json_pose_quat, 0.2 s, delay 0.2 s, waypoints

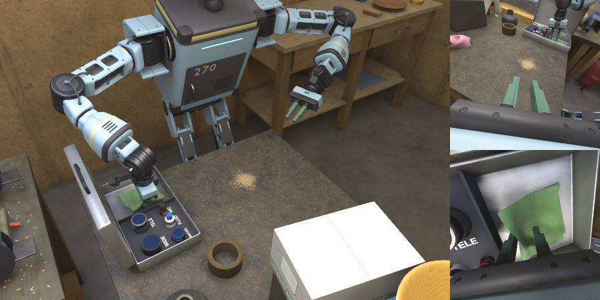R 410 -446 37, -22 0 -98, -98 -1 22, 30. L 419 141 155, 29 -86 -43, -95 -32 0, 22. Base. Camera 1238 -627 930, -66 39 -65, 51 86 0
{"right": {"position": [0.410, -0.446, 0.037], "rotation": [0.077, 0.705, -0.701, -0.078], "gripper": 0.030}, "left": {"position": [0.419, 0.141, 0.155], "rotation": [0.312, 0.685, -0.494, 0.436], "gripper": 0.022}, "base": [0.000, 0.000, 0.000]}

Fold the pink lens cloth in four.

{"right": {"rotation": [0.080, 0.704, -0.701, -0.080], "gripper": 0.032}}
